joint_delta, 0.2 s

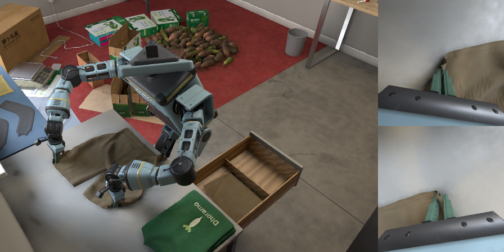R joints 116 31 -113 79 85 -59 53, 622 -208 191, 22 1 -98, -2 -100 -2, 12. L joints 105 45 -96 98 75 -72 47, 537 235 192, 13 -3 -99, -16 -99 1, 4. Torso joints 412. Base. Camera 913 1149 1558, -50 -54 -68, -75 66 2

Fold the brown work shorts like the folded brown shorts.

R498498499496500500499499 L498500500496501503496502
